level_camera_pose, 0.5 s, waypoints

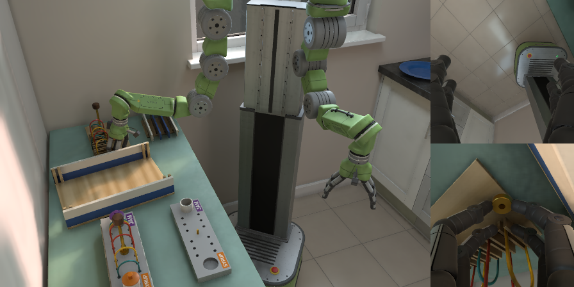R -433 946 1395, -23 97 6, -23 0 -97, 22, tips 18 -19 147, 18 19 146, -18 19 146, -18 -14 145. L 423 847 970, 0 100 0, -93 0 36, 126, tips 18 74 147, 18 -74 147, -18 -74 147, -18 74 147. Base. Camera 974, -1 55 84, 100 1 0
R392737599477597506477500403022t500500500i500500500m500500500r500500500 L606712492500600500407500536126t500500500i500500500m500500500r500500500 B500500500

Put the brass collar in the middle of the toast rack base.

R392730599477597505477500403007t500506498i500491497m500493498r500504499
